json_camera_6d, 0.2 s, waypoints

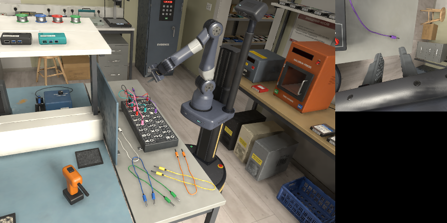R -130 -223 1740, -60 27 75, -48 -88 -6, 30. Base. Camera 924, 12 -85 -52
{"arm": {"position": [-0.130, -0.223, 1.740], "rotation": [-0.642, 0.397, -0.656, -0.478, -0.876, -0.063], "gripper": 0.030}, "base": [0.000, 0.000, 0.000]}

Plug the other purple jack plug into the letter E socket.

{"arm": {"position": [-0.146, -0.235, 1.758], "rotation": [-0.592, 0.544, -0.594, -0.565, -0.806, -0.175], "gripper": 0.030}, "base": [0.000, 0.000, 0.000]}
